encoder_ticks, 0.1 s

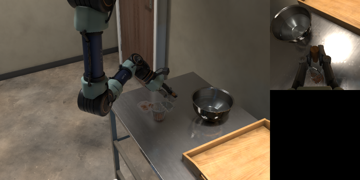R joints 57 -14 107 -49 -84 -87, 11 -336 165, -55 -53 -64, -58 80 -16, 15. Torso joints 471. Base. Camera -741 319 896, 70 -43 -57, -54 -84 -3
2694,1885,3270,1490,1097,1056,15,471,0,0,2048

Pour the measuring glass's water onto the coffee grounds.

2683,1887,3264,1477,1090,1064,0,471,0,0,2048
